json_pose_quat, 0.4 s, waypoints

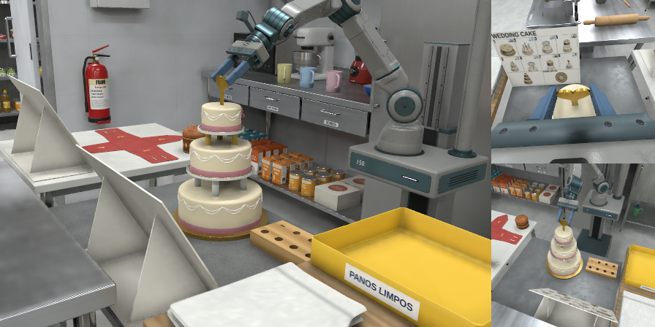R 738 -68 395, 79 1 -61, 2 -100 1, 53. Base. Camera 1450 992 557, -57 -77 -29, -81 59 2
{"arm": {"position": [0.738, -0.068, 0.395], "rotation": [0.002, -0.897, -0.013, -0.441], "gripper": 0.053}, "base": [0.000, 0.000, 0.000]}

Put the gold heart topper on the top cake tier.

{"arm": {"position": [0.738, -0.068, 0.385], "gripper": 0.043}}
